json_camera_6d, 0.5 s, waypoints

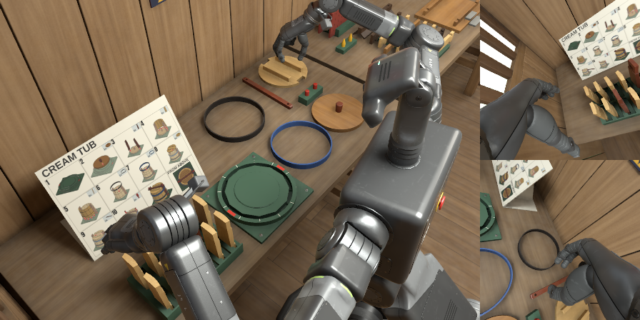R 163 -327 1470, 4 67 75, -100 0 5, 40, tips 15 19 124, 24 74 125, 6 74 125, -10 40 66, -21 39 60. L -180 175 877, 4 67 75, 85 37 -38, 96, tips 15 12 123, 21 -106 124, 4 -106 125, -13 -107 122, -28 -104 102. Base. Camera 1146, -4 -67 -74
{"right": {"position": [0.163, -0.327, 1.470], "rotation": [-0.037, 0.746, -0.665, -0.999, -0.002, 0.052], "gripper": 0.040, "thumb": [0.015, 0.019, 0.124], "index": [0.024, 0.074, 0.125], "middle": [0.006, 0.074, 0.125], "ring": [-0.010, 0.040, 0.066], "little": [-0.021, 0.039, 0.060]}, "left": {"position": [-0.180, 0.175, 0.877], "rotation": [0.529, -0.646, 0.550, 0.848, 0.374, -0.377], "gripper": 0.096, "thumb": [0.015, 0.012, 0.123], "index": [0.021, -0.106, 0.124], "middle": [0.004, -0.106, 0.125], "ring": [-0.013, -0.107, 0.122], "little": [-0.028, -0.104, 0.102]}, "base": [0.000, 0.000, 0.000]}

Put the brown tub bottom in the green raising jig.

{"right": {"position": [0.312, -0.252, 1.566], "rotation": [-0.556, 0.631, -0.541, -0.830, -0.393, 0.395], "gripper": 0.040, "thumb": [0.015, 0.019, 0.124], "index": [0.024, 0.074, 0.125], "middle": [0.006, 0.074, 0.125], "ring": [-0.010, 0.040, 0.067], "little": [-0.021, 0.039, 0.059]}, "left": {"position": [-0.179, 0.175, 0.876], "rotation": [0.529, -0.645, 0.551, 0.848, 0.373, -0.377], "gripper": 0.096, "thumb": [0.015, 0.012, 0.123], "index": [0.021, -0.106, 0.124], "middle": [0.004, -0.106, 0.125], "ring": [-0.013, -0.107, 0.122], "little": [-0.028, -0.104, 0.102]}, "base": [0.000, 0.000, 0.000]}
